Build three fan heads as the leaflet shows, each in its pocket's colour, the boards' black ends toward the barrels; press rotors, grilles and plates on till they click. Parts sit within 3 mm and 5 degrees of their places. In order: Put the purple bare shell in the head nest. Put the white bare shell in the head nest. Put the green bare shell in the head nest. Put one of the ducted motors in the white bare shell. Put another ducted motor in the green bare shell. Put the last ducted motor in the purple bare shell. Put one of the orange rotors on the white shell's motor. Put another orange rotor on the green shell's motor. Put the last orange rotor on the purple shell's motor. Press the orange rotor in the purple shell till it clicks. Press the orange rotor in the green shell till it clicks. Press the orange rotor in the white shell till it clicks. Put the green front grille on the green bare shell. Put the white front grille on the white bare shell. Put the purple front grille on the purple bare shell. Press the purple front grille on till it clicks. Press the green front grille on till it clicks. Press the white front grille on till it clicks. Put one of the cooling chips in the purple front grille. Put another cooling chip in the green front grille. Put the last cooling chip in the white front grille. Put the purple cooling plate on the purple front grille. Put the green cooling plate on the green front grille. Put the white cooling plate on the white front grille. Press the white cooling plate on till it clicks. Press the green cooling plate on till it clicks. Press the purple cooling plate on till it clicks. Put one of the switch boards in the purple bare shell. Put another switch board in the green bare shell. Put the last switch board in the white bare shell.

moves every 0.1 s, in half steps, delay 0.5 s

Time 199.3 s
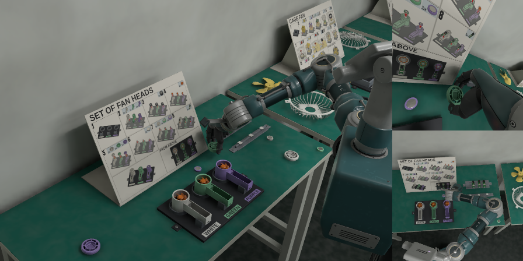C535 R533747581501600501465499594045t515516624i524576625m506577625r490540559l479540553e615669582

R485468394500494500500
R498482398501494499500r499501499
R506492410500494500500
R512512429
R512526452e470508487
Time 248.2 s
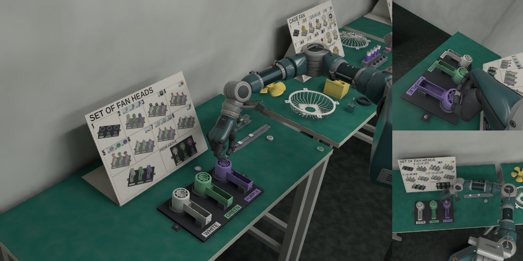C535 R540739552517598489436502423003t517533607i518558608m507544564r490541557l478541552e615676619

R501502499504500504500
R501508499504500504500
R501514499501500504500e500500500
R501516499
R501512499
R500508497
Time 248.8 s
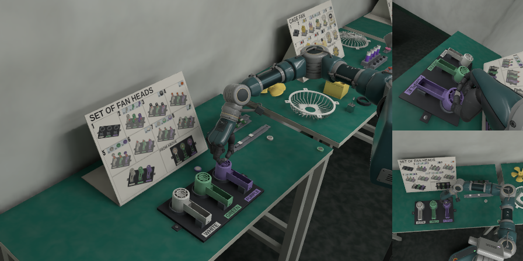C535 R540741552516598488436501423003t517533607i518558608m507544564r490541557l478541552e615677618

hold
hold
hold
hold
hold
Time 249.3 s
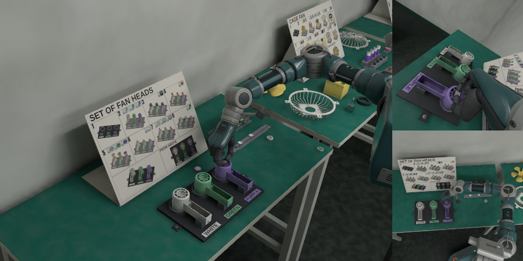C535 R540744552513599490436500423003t517533607i518558608m507544564r490541557l478541552e615677618

hold
R501502499
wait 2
Rt500502499i500498499
Rt500500501i500499500
Rt500499500i500501500
Rt500498500i500502500
Rt500497500i500503500
Rt500496500i500504500
R503500497t500494501i499505500
Ri499505501
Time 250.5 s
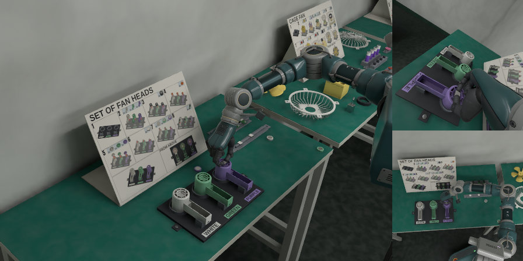C535 R540745552513599490436500423003t517533607i518559608m507544564r490541557l478541552e615678618

Rt500496501
Ri500501500
R501496499t500500501m500499510r500499509l501498508
R501488499t499501500i500498499r500499508
R504474501t500504498i501496498m500500505r500500504l500499504
